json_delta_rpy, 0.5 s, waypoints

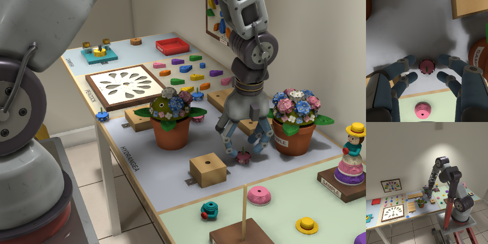R 753 172 43, 2 13 -99, 99 -17 -1, 39, tips 18 -27 147, 18 27 147, -18 27 147, -18 -27 147. Base. Camera 304 -577 585, 33 81 -48, 92 -39 -4

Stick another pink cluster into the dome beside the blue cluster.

{"arm": {"position": {"x": -0.3, "y": 1.0, "z": -0.1}, "rotation": {"roll": 0.3, "pitch": -0.4, "yaw": 0.0}, "grip": 0.23, "thumb": {"thumb_x": 0.0, "thumb_y": 6.0, "thumb_z": 0.0}, "index": {"index_x": 0.0, "index_y": -5.0, "index_z": 0.0}, "middle": {"middle_x": 0.0, "middle_y": -5.0, "middle_z": 0.0}, "ring": {"ring_x": 0.0, "ring_y": 5.0, "ring_z": 0.0}}, "base": {"forward": -0.1, "left": 0.0, "turn_left": 0.0}}
